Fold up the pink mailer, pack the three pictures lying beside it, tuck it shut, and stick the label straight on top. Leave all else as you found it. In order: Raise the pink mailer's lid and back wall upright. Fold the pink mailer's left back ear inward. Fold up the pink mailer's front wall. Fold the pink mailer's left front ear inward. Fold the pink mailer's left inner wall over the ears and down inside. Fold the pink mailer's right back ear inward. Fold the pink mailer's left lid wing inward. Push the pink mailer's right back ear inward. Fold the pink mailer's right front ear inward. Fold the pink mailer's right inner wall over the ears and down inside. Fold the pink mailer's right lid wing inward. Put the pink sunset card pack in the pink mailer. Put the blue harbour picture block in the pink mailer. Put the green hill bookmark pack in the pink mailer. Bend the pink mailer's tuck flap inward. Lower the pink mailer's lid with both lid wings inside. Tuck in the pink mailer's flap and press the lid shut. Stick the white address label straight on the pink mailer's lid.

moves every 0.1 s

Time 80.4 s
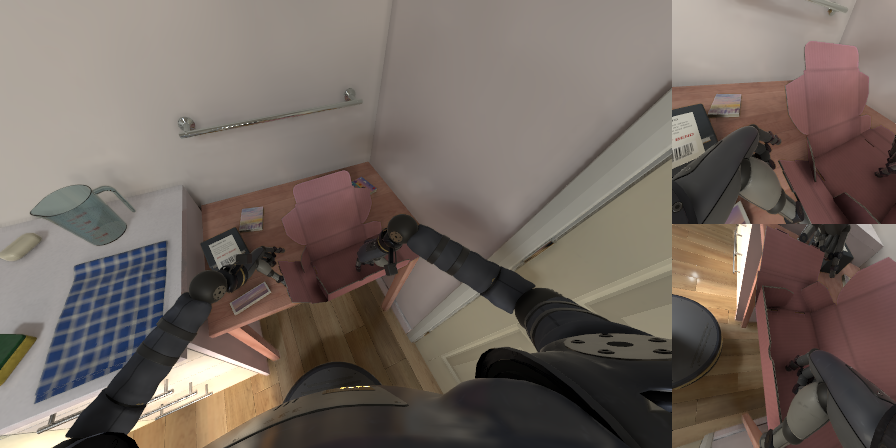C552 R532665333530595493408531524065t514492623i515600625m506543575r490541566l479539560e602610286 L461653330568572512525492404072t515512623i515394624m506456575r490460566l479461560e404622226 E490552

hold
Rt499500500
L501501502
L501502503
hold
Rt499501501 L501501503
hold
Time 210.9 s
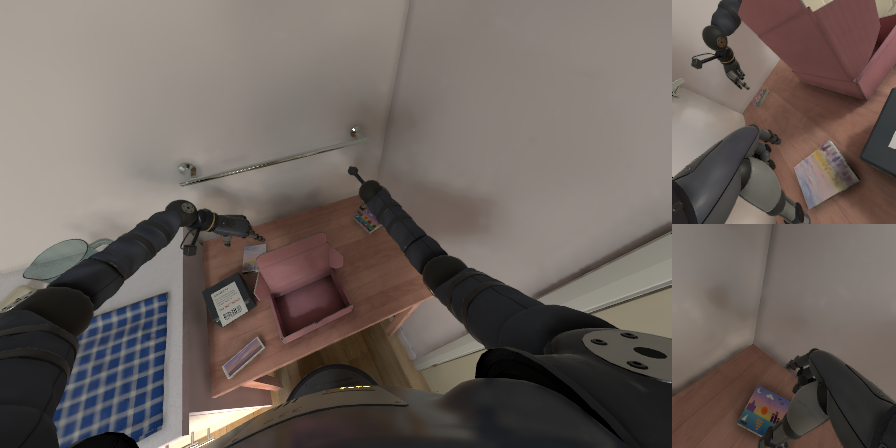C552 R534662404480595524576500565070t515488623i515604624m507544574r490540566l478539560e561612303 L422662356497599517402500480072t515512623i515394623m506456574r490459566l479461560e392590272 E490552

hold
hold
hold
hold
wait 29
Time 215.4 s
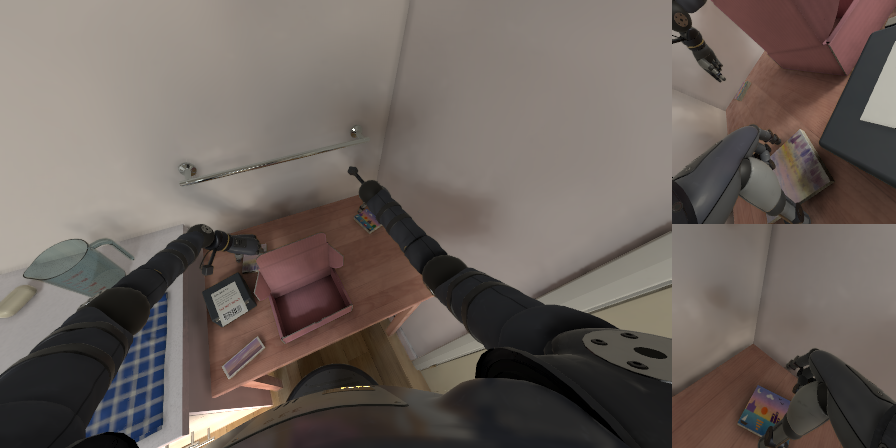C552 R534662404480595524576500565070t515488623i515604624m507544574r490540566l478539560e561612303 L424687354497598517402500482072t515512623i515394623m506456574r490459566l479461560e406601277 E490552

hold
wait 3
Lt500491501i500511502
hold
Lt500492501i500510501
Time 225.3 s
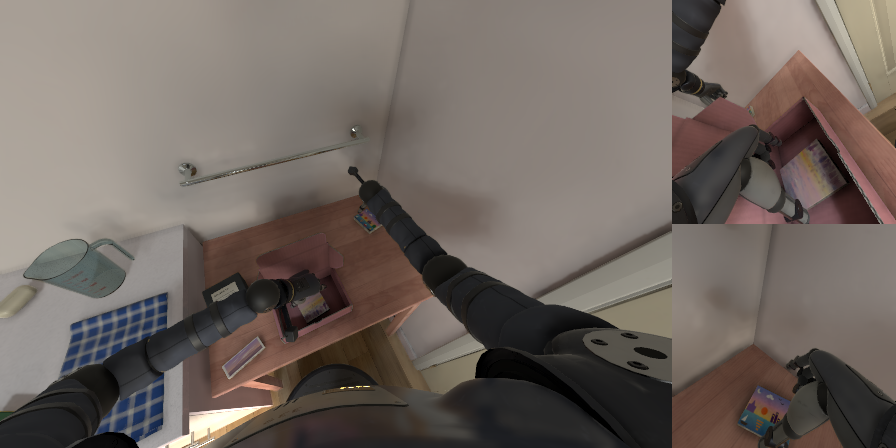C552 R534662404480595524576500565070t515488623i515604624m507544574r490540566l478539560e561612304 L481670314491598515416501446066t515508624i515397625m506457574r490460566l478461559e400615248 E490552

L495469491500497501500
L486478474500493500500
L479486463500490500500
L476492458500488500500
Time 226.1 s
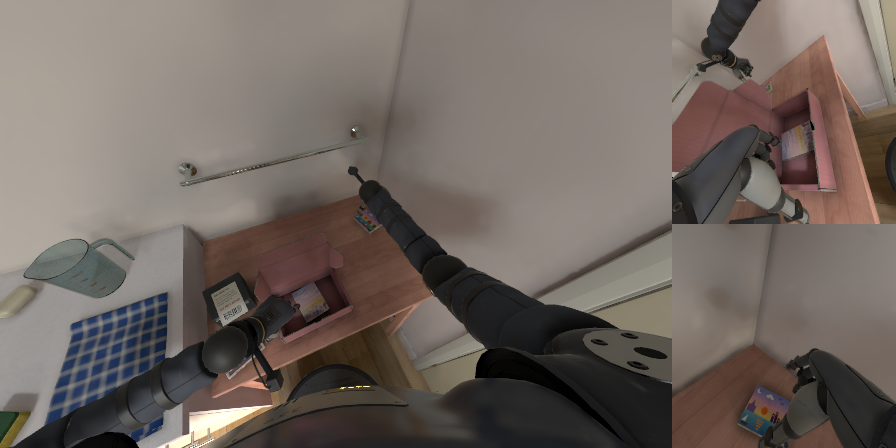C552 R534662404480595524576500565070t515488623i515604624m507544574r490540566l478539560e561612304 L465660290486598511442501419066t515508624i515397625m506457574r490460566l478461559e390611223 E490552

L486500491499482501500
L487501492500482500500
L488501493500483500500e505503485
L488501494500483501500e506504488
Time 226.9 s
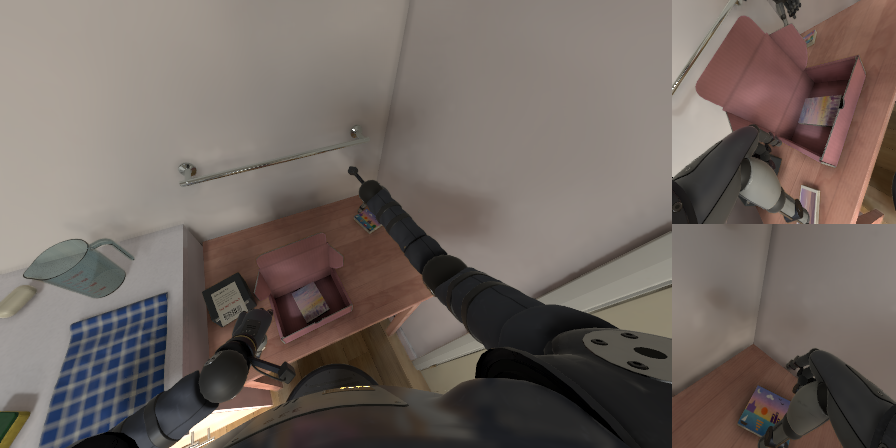C552 R534662404480595524576500565070t515488623i515604624m507544574r490540566l478539560e561612304 L454661284483599502493500400066t515508624i515397625m506457574r490460566l478461559e396614209 E490552

L487501494500483501500
L487501495500482501500
R501505500 L487501495500482500500
R501514499 L487501494500483500500
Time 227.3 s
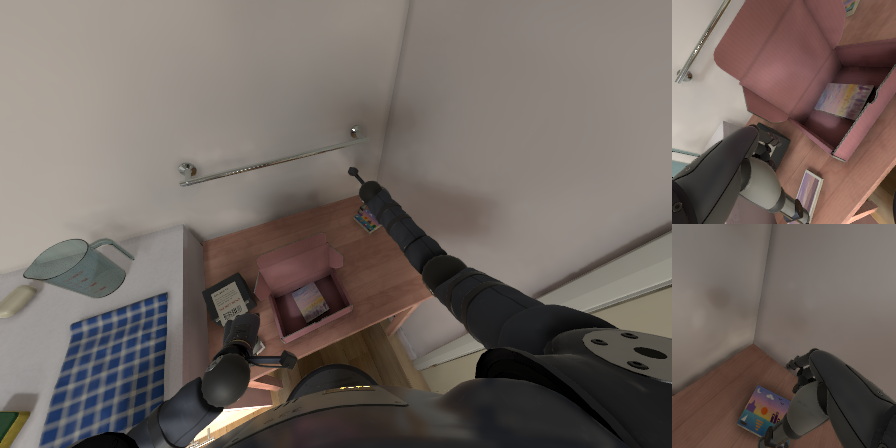C552 R534664404480595524576500565070t515488623i515604624m507544574r490540566l478539560e561612303 L448662281484599497520500402066t515508624i515397625m506457574r490460566l478461559e400616204 E490552

R501523497 L487501494500483501500e509504494
R500530496 L487501494500482501500e509505495
R500533496 L487501494500482500500
R501532497 L487501494500483500500
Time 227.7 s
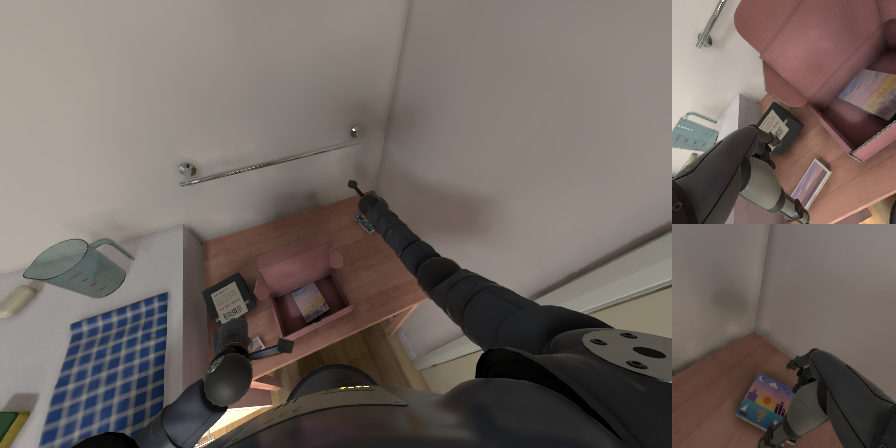C552 R535677403480595524576500565070t515488623i515604624m507544574r490540566l478539560e558613303 L442662278485599493546500411066t515508624i515397625m506457574r490460566l478461559e405617200 E490552

R501526498 L487501494500483500500
R500519499 L487501494500483500500
R500514499 L488501495500484500500
R500511500 L491501496499487501500
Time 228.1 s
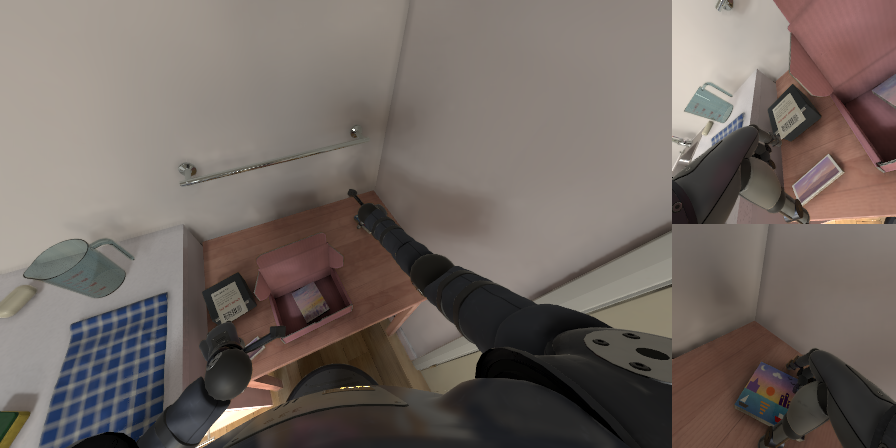C552 R535686402480595524576500565070t515488623i515604624m507544574r490540566l478539560e554612304 L437663275487599489566500425066t515508624i515397625m506457574r490460566l478461559e409619198 E490552

R500507500 L494500497499491501500
hold
hold
L500500500
hold
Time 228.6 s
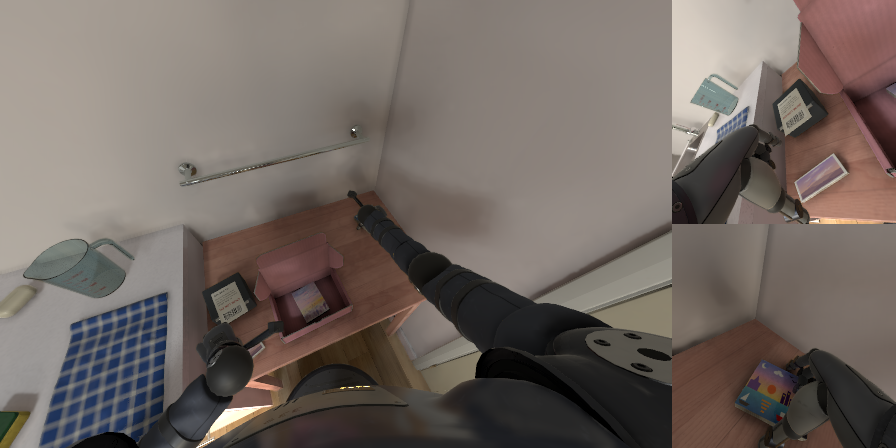C552 R535687402480595524576500565070t515488623i515604624m507544574r490540566l478539560e553611305 L436663275487598488570500429066t515508624i515397625m506457574r490460566l478461559e412620197 E490552

hold
Rt501508501i500496501 L500509499t500496500i500504501
Ri500495501 L500519498t500488500i500512501
Rt500508501i500495501 L499528497t500488500e498498497
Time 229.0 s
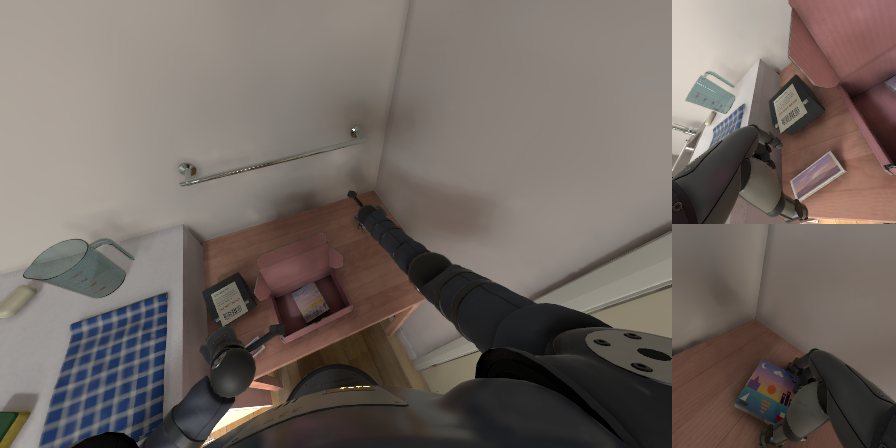C552 R535687402480595524576500565060t516496624i515597626m507544574r490540566l478539560e553611304 L436668274487598488570500429055t515501625i515406626m506457574r490460566l478461559e412620197 E490552

Rt500506500i500499499 L499532496t500490500i501510500e498498497
Rt500505500i500502499 L499532497t500497500i501502500e500499497
Rt500505500 L500530497t500498500
Rt500501500i500505498 L500523498t500497500i500501500
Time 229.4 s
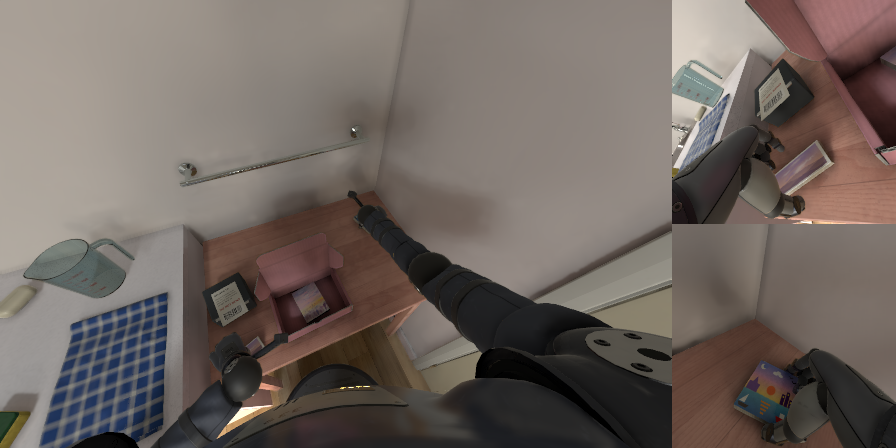C552 R535687402480595524576500565054t515500624i515594627m507544574r490540566l478539560e553611304 L435682273487598488570500429046t515495625i516410626m506457574r490460566l478461559e412620196 E490552

Rt500505500i500503499 L500517499t500492500i500506500m500500498r500500498l501500499
Rt500510501i500497501m500500497r500500497l501500498 L500512500t499500500i500498500m500500501r500501500l501500500
Rt500514501i500493501 L500509500t500495500i500503500m500500499r500500499
Ri500492501m500500497r500500497l501501497 Lt500504500i500499500m500500501r500500501l500500501
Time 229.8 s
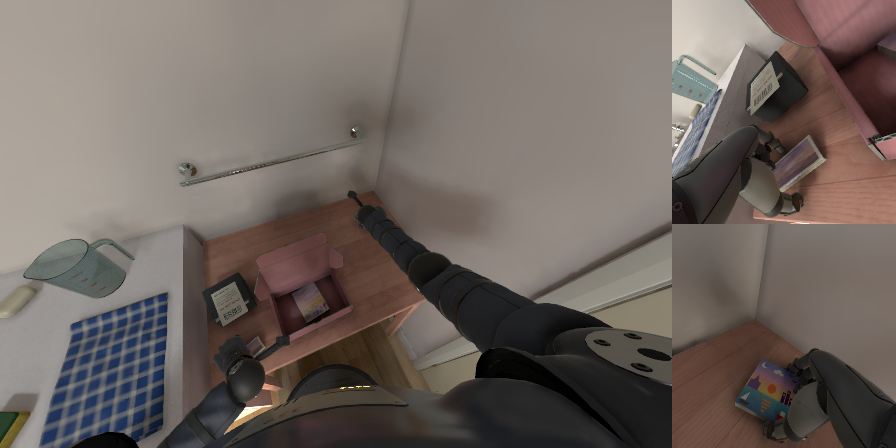C552 R535687402480595524576500565049t515504625i515594627m507544571r490540564l479540558e553611304 L435687273487598488570500429042t514491625i515412626m506457574r490460565l479461559e413621196 E490552

Ri500490501m500500497r500500497 L500501500
Rt500510500i500490501m500500497r500500497l501500498 L500501500t501499500i500501500
Rm500500497r500500497l500500498 L500501500500501500500t501493500i500506500m500500498r500500498l500500498
Rt500511500m500500497r500500497l500500498 Lt501488500i501510500m500500497r500500497
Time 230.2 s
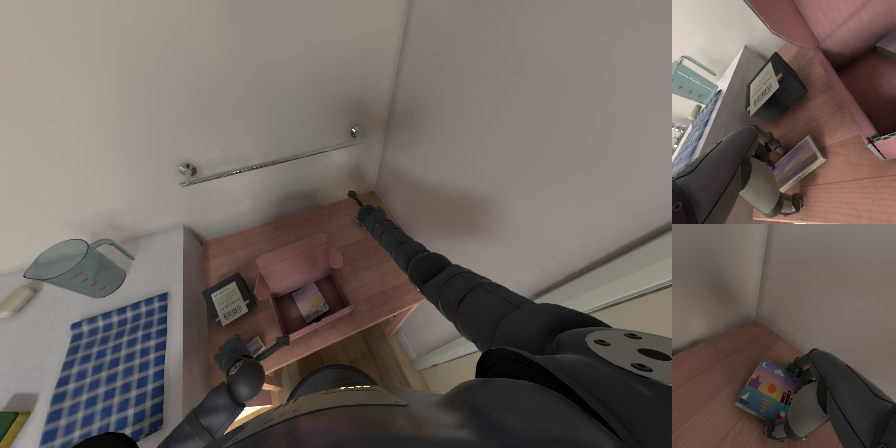C552 R535687402480595524576500565049t515505625i515593627m507544568r490540560l479540555e553611305 L435687273487598488570500428040t515491625i515415626m506457573r490460565l479461559e413620196 E490552

Lt501487499i501510500m500500497l501500497
R500496500m500500497r500501497l500501498 Lt501486498i501511499m500500497r500500497l501499497
R500489500 Lt501487498i501512498m500500497r500500497
R500478500 Lt501489498i501513498m500500497l500500498
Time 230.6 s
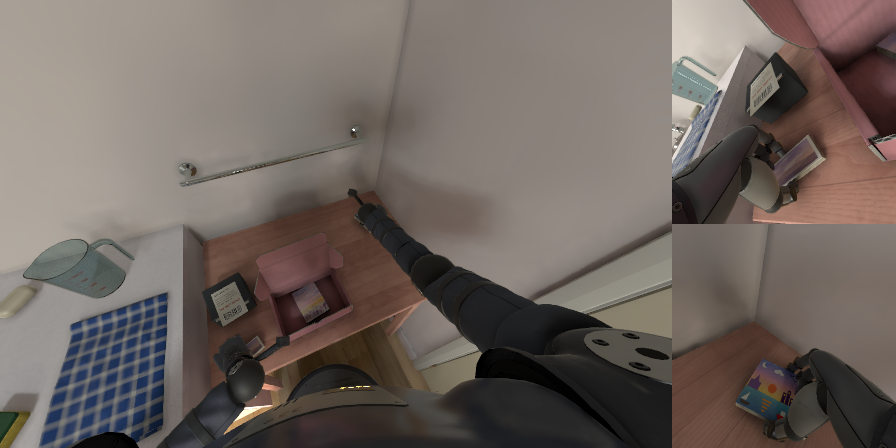C552 R535684402480595524576500565049t515505625i515593627m507544565r490541558l478541553e554612303 L435687273487598489570501428021t515476623i516424625m506457569r490460561l479460555e413620196 E490552

R500469500t501511500m500501498r500501499l500501498 Lt501490499i501511499m500500497r500500497l500500498
R500462500e517503497 Lt501490499i501511499m500500497l500500498
R500461499 Li501512498m500500497r500499497l500499498
R500466500r499501499 Lt501490498i501513498m500500497l500499498
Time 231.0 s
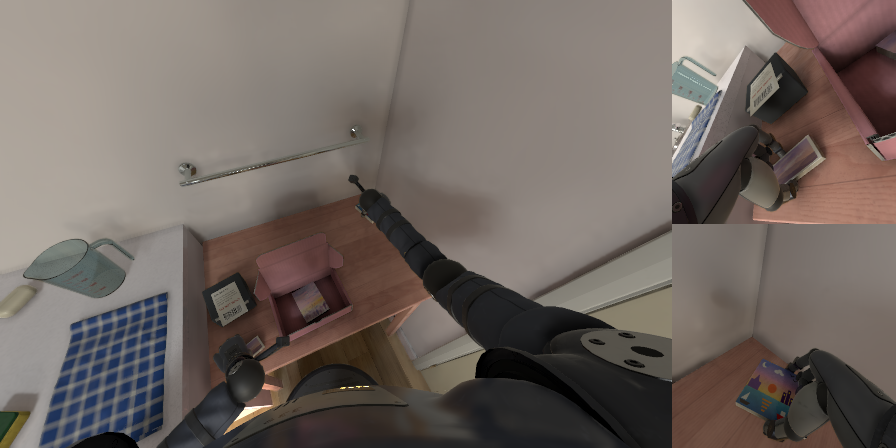C552 R535667402480595524576500565049t515505625i515593627m507545563r490541557l478542551e561614302 L435687273487598489570501428019t515475624i516425625m506457565r490460558l479460553e413620196 E490552

R500475500 Lt501489498i501514498r500499498l500499498
R500486500 Lm500499498r500499498
hold
hold
Lm500499499r499498499
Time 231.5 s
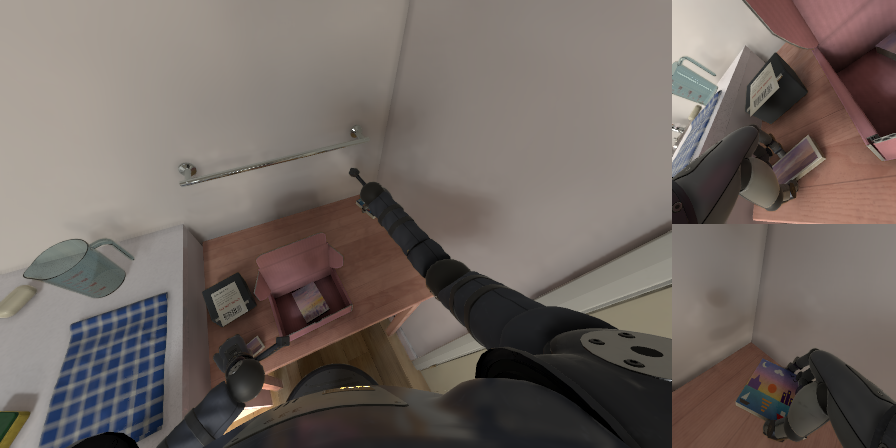C552 R535662402480595524576500565049t515505625i515593627m507545563r490542556l478542551e563614302 L435687273487599488570501428020t515475624i515425625m506455563r490458556l478459551e413620196 E490552

hold
hold
R499499500
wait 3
R505499488500496500500
R512498475500492500500
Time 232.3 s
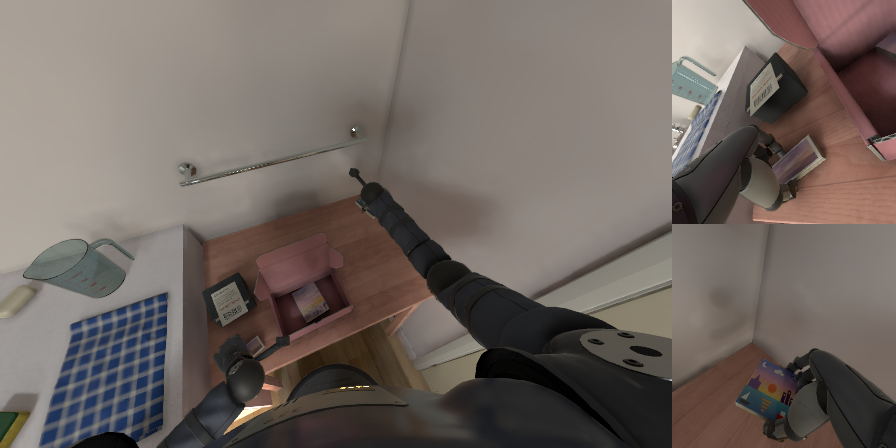C552 R535662400479595523575500567049t515505625i515593627m507545563r490542556l478542551e565615300 L435687273487599488570501428020t515475624i515425625m506455562r490457556l478459551e413620196 E490552

R519498464500488500500
R521497458500485500500e550510464
R522497455500484500500e553504462
R521497455500484500500e551498462
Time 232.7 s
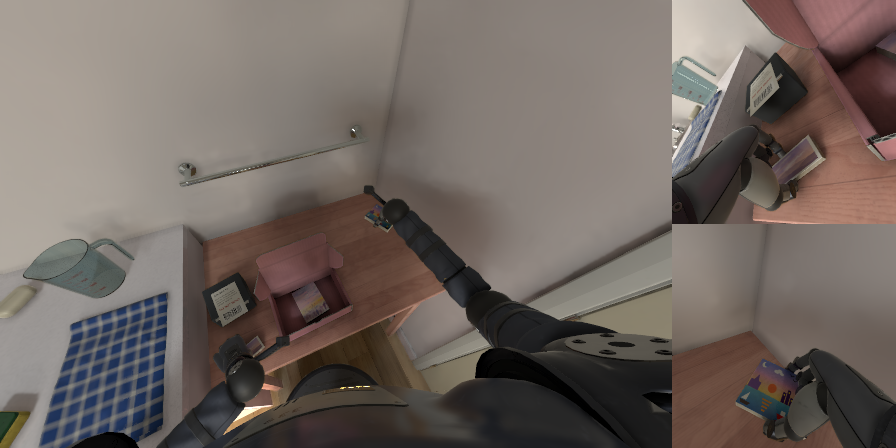C552 R543661385476595520562499579049t515505625i515593627m507545563r490542556l478542551e585620285 L435687273487599488570501428020t515475624i515425626m506455562r490457556l478459551e413620196 E490552

R517498454500484500500e549493463
R511498453500484500500e544488465
R499498453499485500500
R487499455499487501500
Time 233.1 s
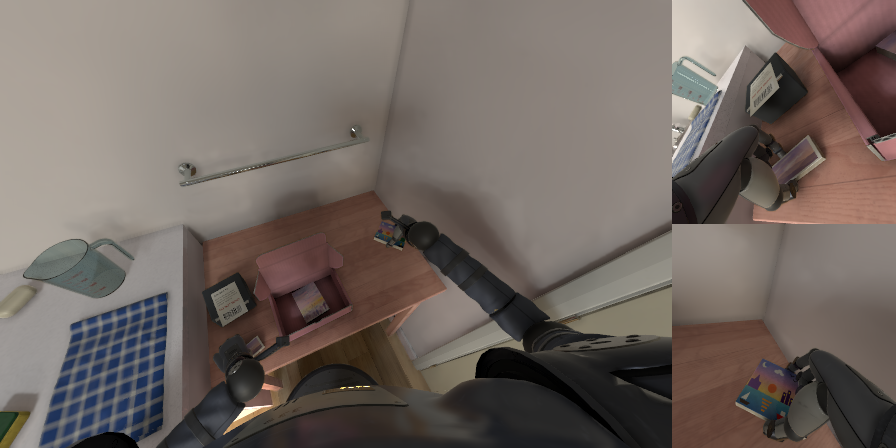C552 R549660362472595513539499592049t515505625i515593627m507545563r490542556l478542551e604616270 L435687273487598488570501428020t515475624i515425626m506455562r490457556l478459551e413620196 E490552

R479500456500488500500
R476500456500488500500
R476501456499488500500
R476501457499488500500e509496484
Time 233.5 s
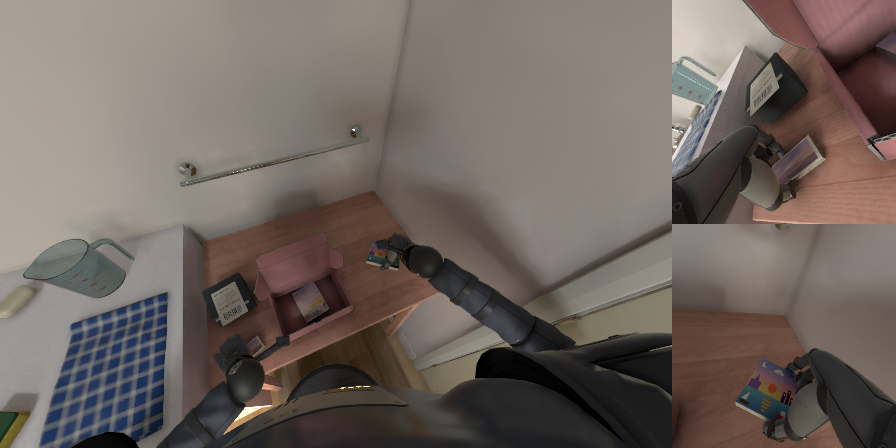C552 R540660341470595507521499598049t515505625i515593627m507545563r490542556l478542551e610614259 L435687273487599488570501428020t515475624i515425626m506455562r490457556l478459551e413620196 E490552

R476500457500488500500e508496485
R476500458500488500500e505497485
R472500461500487500500e501500488
R469501465500485500500
